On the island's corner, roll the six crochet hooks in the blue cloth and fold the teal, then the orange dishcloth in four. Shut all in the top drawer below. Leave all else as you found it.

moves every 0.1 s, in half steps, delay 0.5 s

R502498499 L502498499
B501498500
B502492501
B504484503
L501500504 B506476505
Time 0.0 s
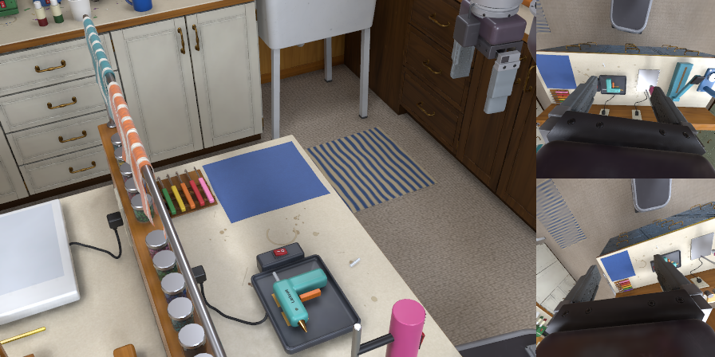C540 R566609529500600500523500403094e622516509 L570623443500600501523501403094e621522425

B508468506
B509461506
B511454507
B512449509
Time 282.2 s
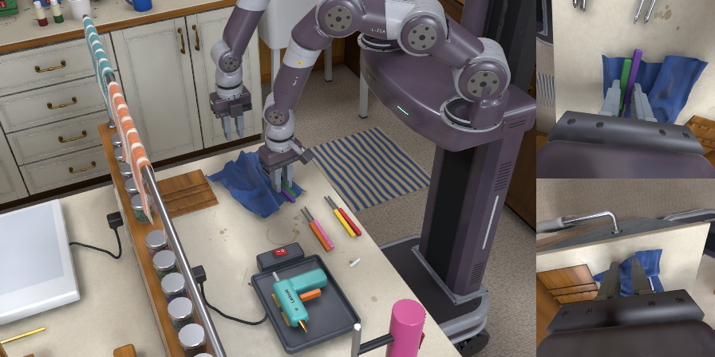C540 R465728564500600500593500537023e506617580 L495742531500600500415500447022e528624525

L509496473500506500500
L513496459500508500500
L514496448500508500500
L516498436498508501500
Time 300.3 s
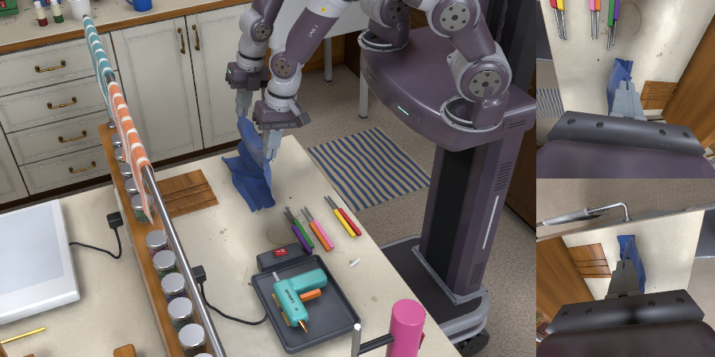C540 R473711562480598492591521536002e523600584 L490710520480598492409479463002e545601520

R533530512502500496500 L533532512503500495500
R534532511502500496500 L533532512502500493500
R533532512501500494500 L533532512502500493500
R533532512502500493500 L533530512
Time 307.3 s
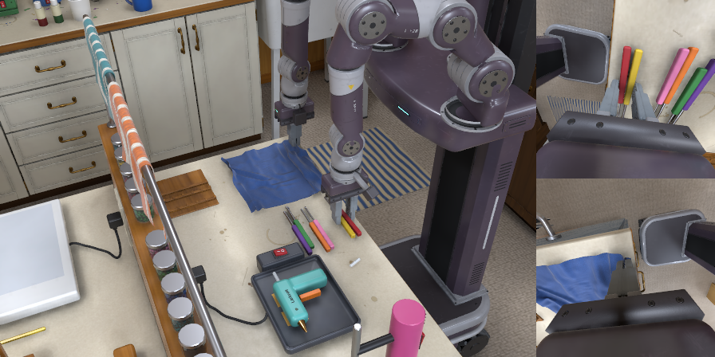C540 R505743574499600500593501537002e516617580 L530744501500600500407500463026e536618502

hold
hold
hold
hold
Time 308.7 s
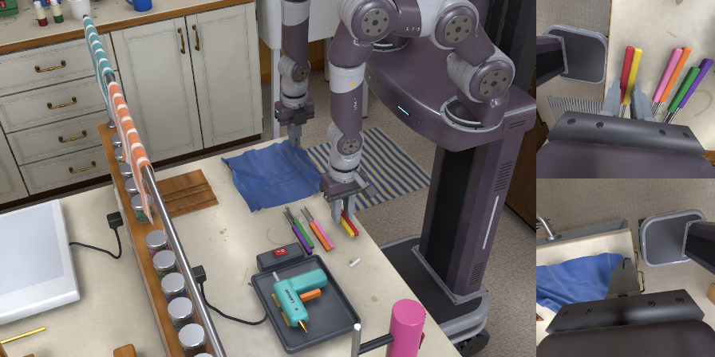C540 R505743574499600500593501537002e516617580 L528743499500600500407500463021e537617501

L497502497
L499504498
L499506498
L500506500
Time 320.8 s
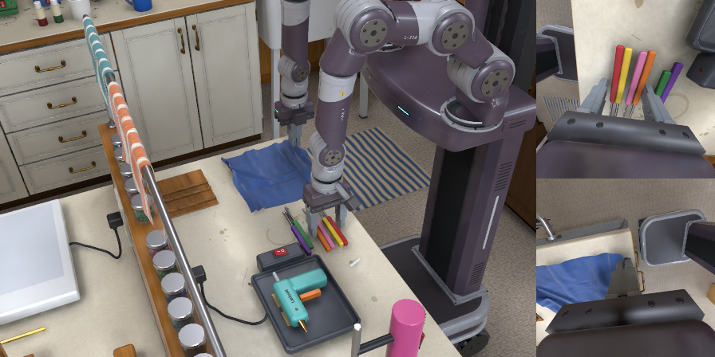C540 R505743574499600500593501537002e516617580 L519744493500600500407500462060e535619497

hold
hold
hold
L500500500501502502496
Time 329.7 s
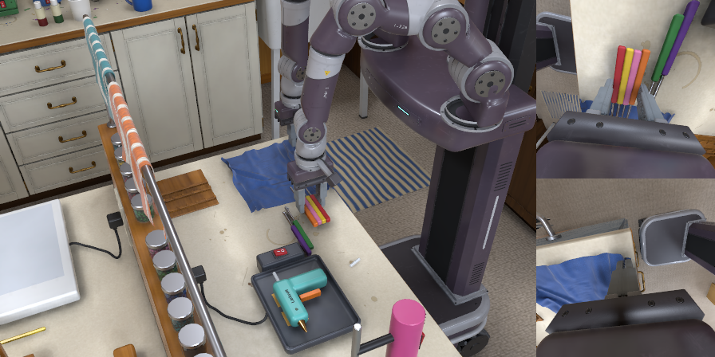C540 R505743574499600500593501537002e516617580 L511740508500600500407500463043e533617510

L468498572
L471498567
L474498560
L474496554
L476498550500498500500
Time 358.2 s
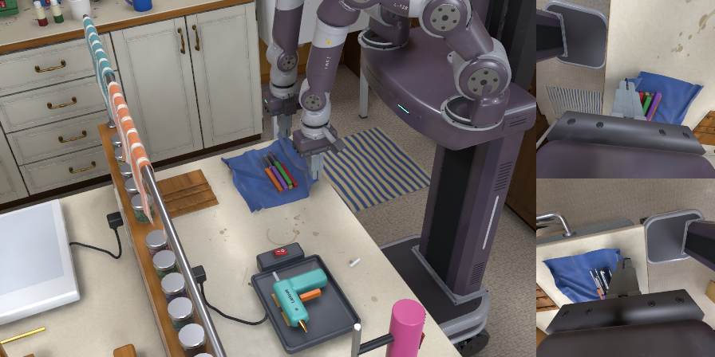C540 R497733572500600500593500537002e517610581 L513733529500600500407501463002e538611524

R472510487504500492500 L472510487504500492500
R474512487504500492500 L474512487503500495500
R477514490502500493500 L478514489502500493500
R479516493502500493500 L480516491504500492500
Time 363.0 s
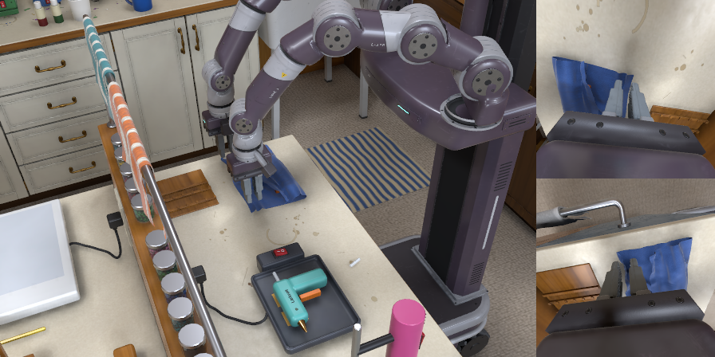C540 R460738558500600500593499537018e501627576 L477738515501600500407501462015e524630515

hold
R502498499
hold
R502496496
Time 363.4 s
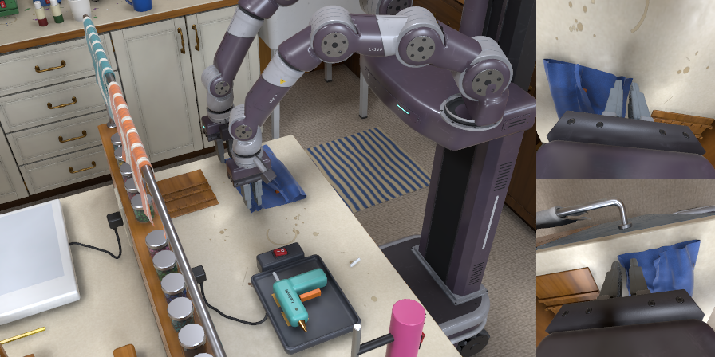C540 R459741558501600500593499537018e500630576 L476741515501600500407501462015e523633515

hold
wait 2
R501504502 L503502500501500502500
R501508502 L501506502
R500508500 L501506502
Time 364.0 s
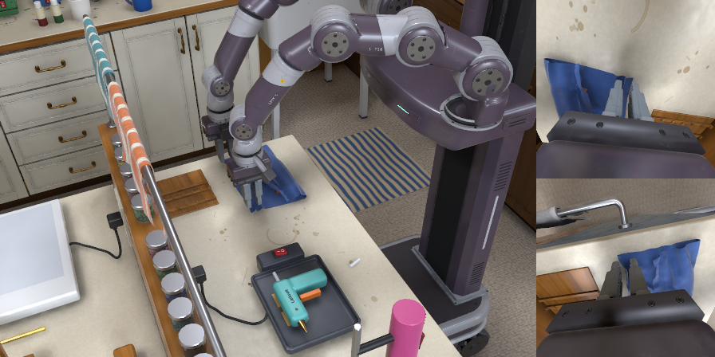C540 R459741557500600500593499537018e500630575 L476741515501600500407501462015e523633515

R499508498 L503506503
R500508500 L504506502501502502500
R502508499500500503500 L504506502
hold
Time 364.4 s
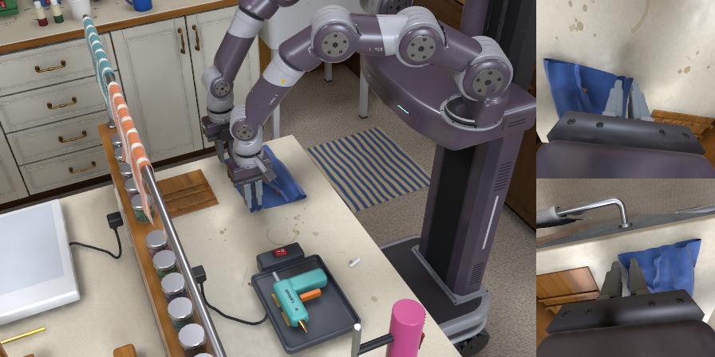C540 R459742557500600500593499537018e500631575 L476742515501600500407501462015e523633514

hold
L500498500
hold
hold
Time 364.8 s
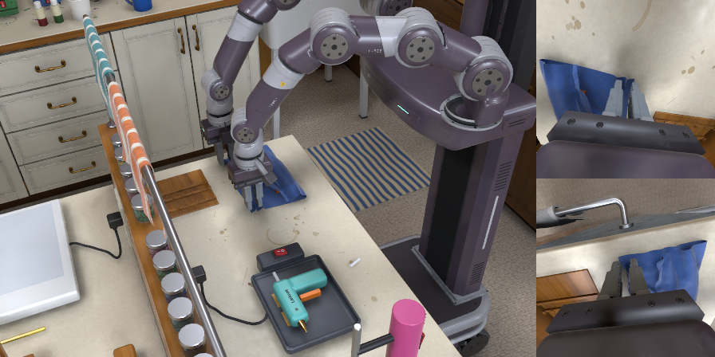C540 R459744557500600500593500537018e499633575 L477744515500600501407500463015e523634515

hold
R503500500 L503500500
R503502500
R501502502 L503502500
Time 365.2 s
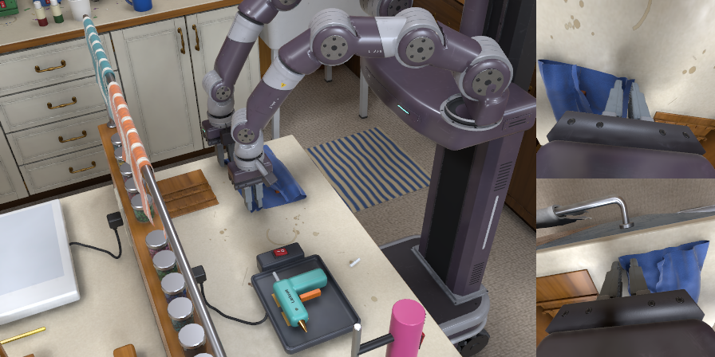C540 R459744557499600500593500537018e499633575 L476744516500600501407500463015e523635515

R500502500500500500497 L502504499
R502504499500500500496 L502504499
L503502500
R503504500500500500503 L503504500
R503504500
hold
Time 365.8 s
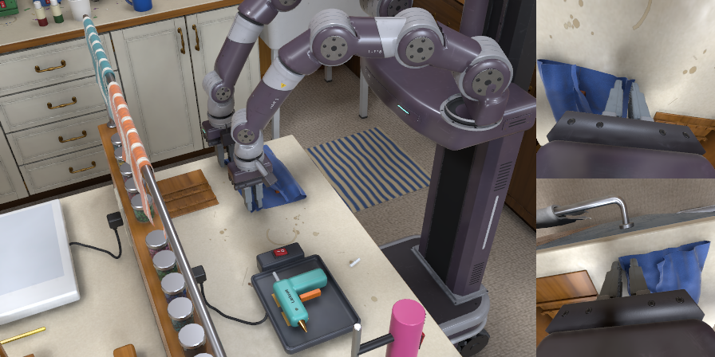C540 R459745557499600500593500537018e499633575 L477744516500600501407500463015e523635515

hold
hold
hold
R504504502500500500497 L503504500500500500497
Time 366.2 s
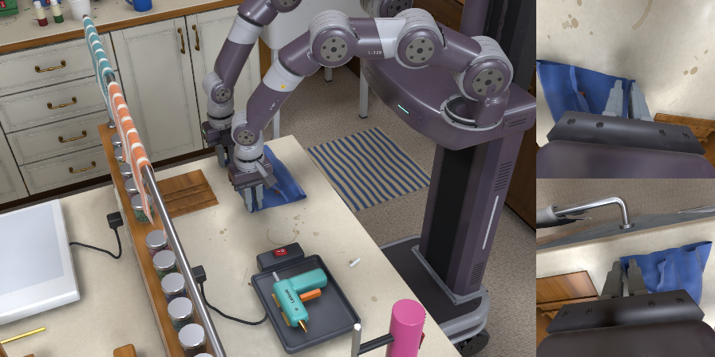C540 R459745557499600500593501537017e499634575 L476745516500600501407500463015e523636515

L504502499
L506502501
R503502500
R503502500500500500497 L503504500500500500497
R504502502 L506504501
hold
R503504500 L503502500500500500503
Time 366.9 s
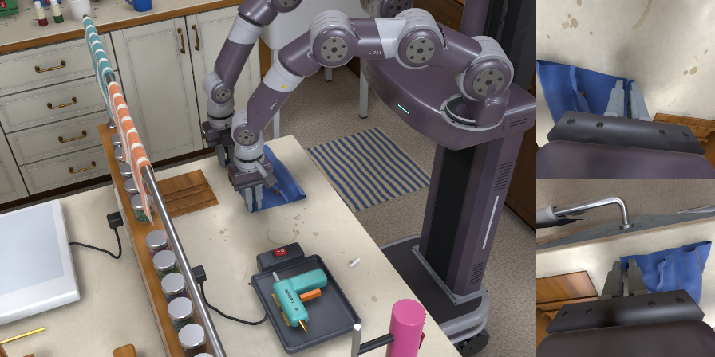C540 R459745557499600500593500537014e499634575 L477745515499600501407500463012e523635515

R503504500500500500497 L506502501499500498495
R504502502 L506504501
hold
hold
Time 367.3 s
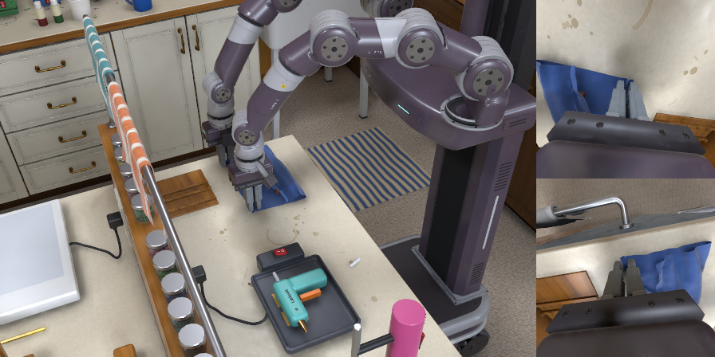C540 R459745557500600500593500537011e499634575 L477745516499600500407499463009e523635515

R503504500
L503502500500500500507
R504504502500500500505
hold
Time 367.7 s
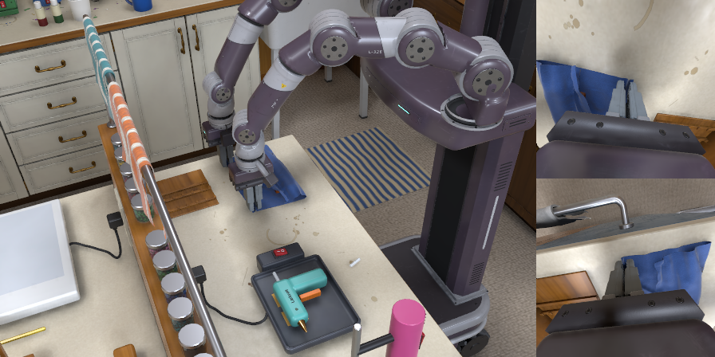C540 R459745557500600500593500538007e499634575 L477745516500600500407499463009e523635515

R506504501500500500496 L503504500500500500497
hold
L506502501502500499506
R503502500
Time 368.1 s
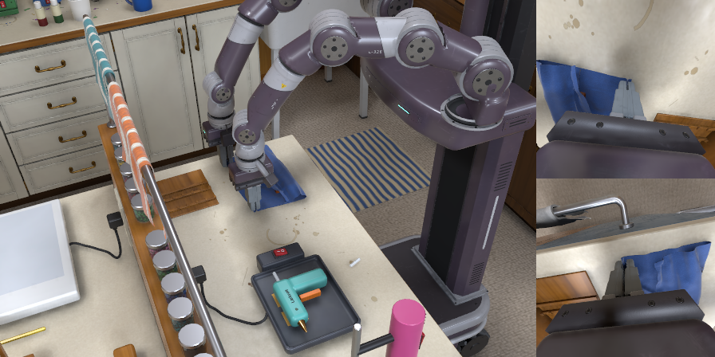C540 R459745557499600500593500538009e499634575 L477745516499600500407499463008e523635515

R503502500500500500497 L504504499500500500497
R504504502
R504504502500500500504 L506504501500500500504
R502498499 L502498499
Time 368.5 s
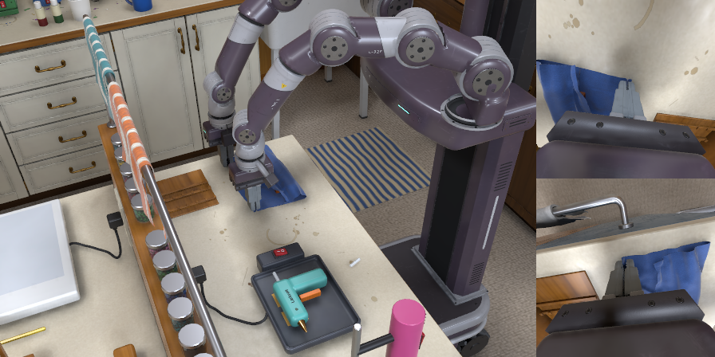C540 R459745557499600500593501538007e499633575 L477745516499600500407499462003e523635515

hold
hold
hold
hold
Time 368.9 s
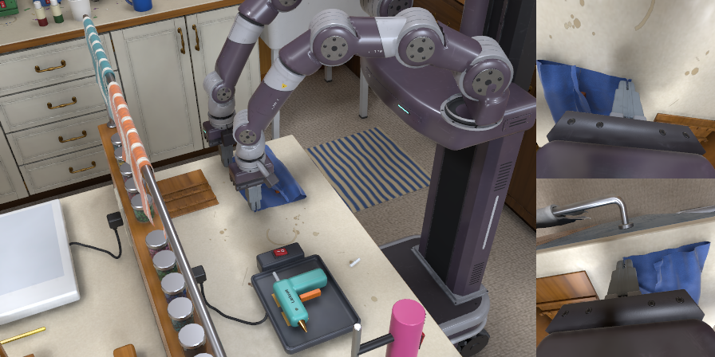C540 R459745557499600500593501538002e499633575 L477745516499600500407499462002e523635515

R501498502500500500497 L501500502500500500497
hold
L503498500
R502500499500500500504 L503498500500500500504
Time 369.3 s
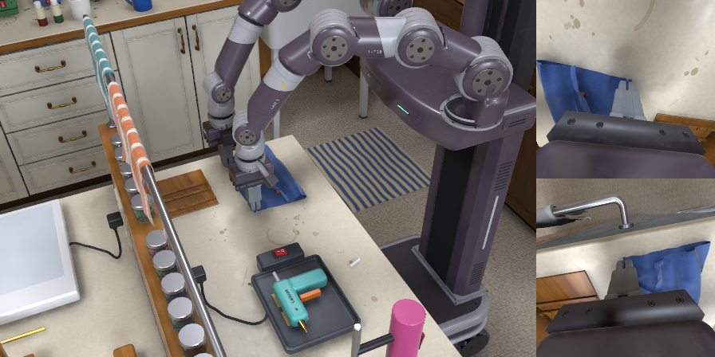C540 R459745557500600500593500538002e499633575 L477745516500600501407500462002e523635515

hold
L502500499
hold
hold
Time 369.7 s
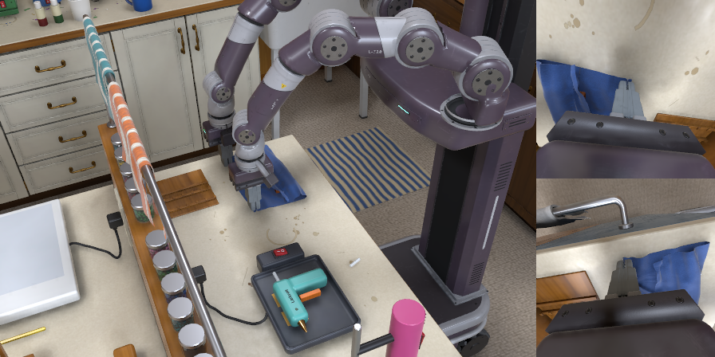C540 R459745557500600500593500538002e499633575 L477745516500600500407500462002e523635515

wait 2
R503494500 L503494500
R506488501 L503490500
R508484501 L503486500
R508482501 L506484501
R508482501 L506484501
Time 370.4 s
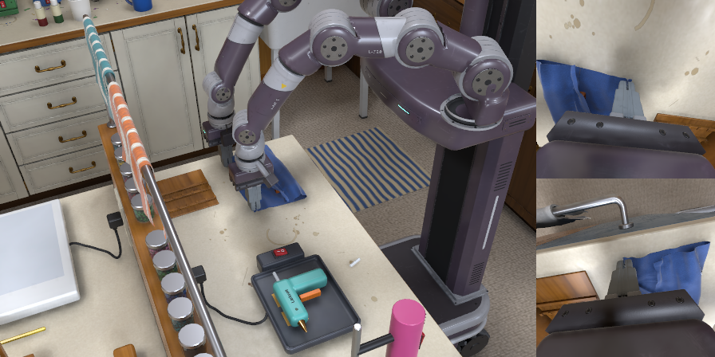C540 R459745557500600500593500538002e499634575 L477745516500600500407500462002e523635515

R510482502 L506482501
R511480504498500501500 L507478502498500501500
R514476504500500503500 L512476506
R518472506500500503500 L518474506498500501500
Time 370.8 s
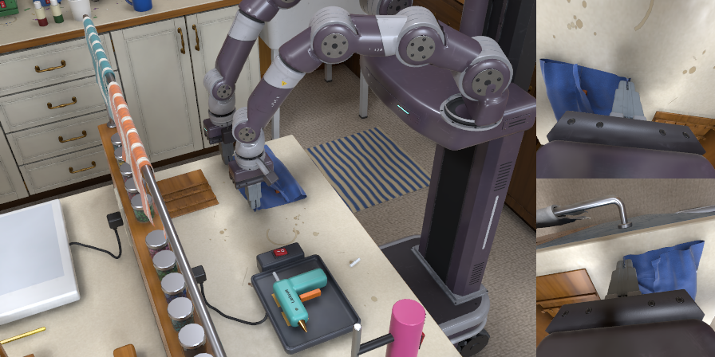C540 R460743558500600500593500538002e500631575 L477742516500600500407500462002e524633515

R521472507500500503500 L521472507498500504500
R522476508500500503500 L522474508
R523478510500500503500 L525478508500500503500
R522482508498500504500 L525484508500500503500
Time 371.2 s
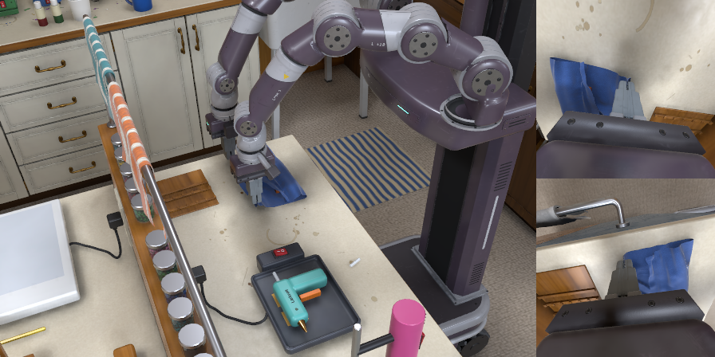C540 R462738558499600500593501538002e502626576 L479738516499600500407499462002e525629516

R525486508498500504500 L523486510498500504500
R525488508497500505500 L526488510497500505500
R526490510497500505500 L526490510498500507500
R529492510499500506500 L527492512498500507500
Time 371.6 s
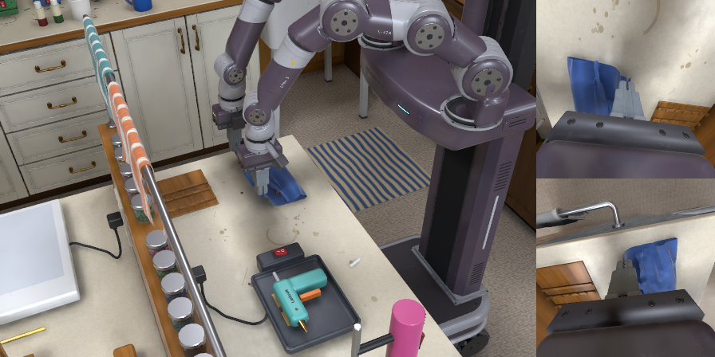C540 R466733560496600499593504538002e506620577 L483733518497600499407496462002e529622517

R527494509499500506500 L527494512498500504500
R517496505 L518496506
R507498502
hold
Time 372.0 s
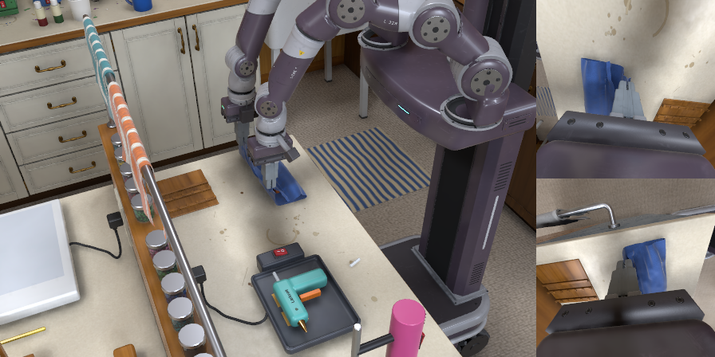C540 R472731562492600497592508537002e510615579 L488731520492600497408492462002e532617519

hold
hold
hold
hold
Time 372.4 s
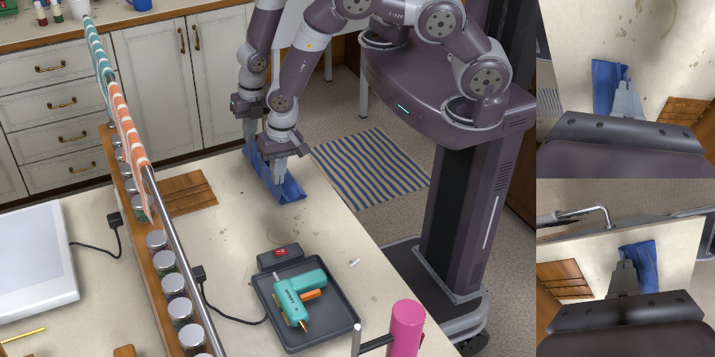C540 R475730564490599496592511537002e512613580 L492730522490599496408490463002e534614520

R503498500
hold
R503498500498500501500
L503498500500500503500
hold
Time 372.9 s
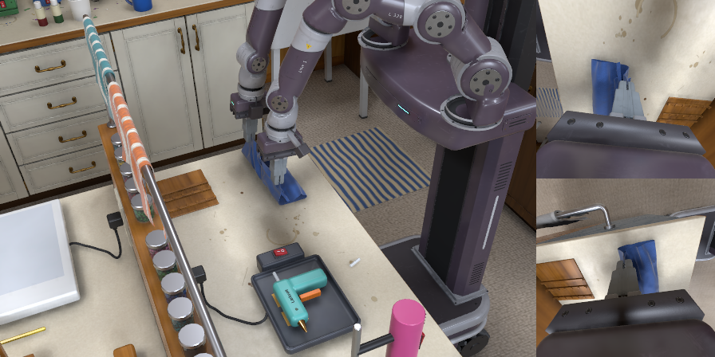C540 R475730564490599496592510537002e512613580 L492730522491599496408490463002e534614520

R510500502 L510500502
R525502508498500504500 L523502507497500505500
R533504512496500508500 L533504512496500508500
R533504512498500510500 L535504515498502510500
R529506510496500508500 L530506512496502508500
